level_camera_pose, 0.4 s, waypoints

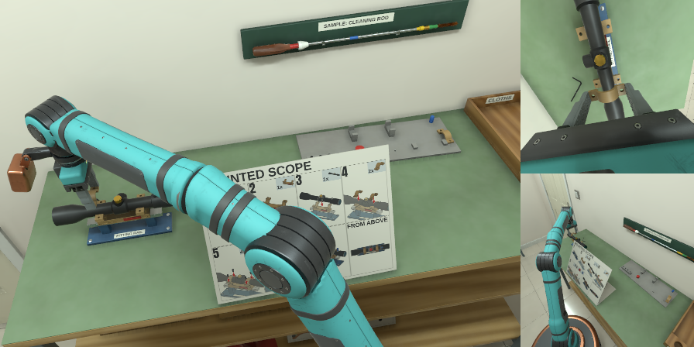R -455 753 688, -1 100 0, 15 0 -99, 62. Base. Camera 1757, -5 72 70, 100 7 0
R386688422499600500515500401062 B500500500

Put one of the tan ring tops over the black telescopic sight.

R386694422499600500515500401058
